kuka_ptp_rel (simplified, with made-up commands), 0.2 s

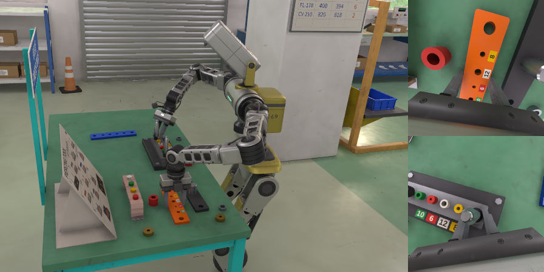R joints 88 66 -105 125 -115 49 27, 422 -183 59, 39 32 -87, 65 -76 1, 29. L joints 86 75 -105 110 -97 73 -44, 377 355 14, 0 0 -100, -99 -17 0, 54. Torso joints 417. Base. Camera 505 1631 861, -16 -90 -40, -99 15 6

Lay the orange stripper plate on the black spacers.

R: PTP_REL {A1 -0.03, A2 0.07, A3 0.00, A4 0.06, A5 -0.08, A6 -0.07, A7 0.04}
R: GRIP(0.1)
L: PTP_REL {A1 -0.01, A2 0.20, A3 0.01, A4 0.15, A5 -0.06, A6 -0.01, A7 -0.05}
L: GRIP(44.3)
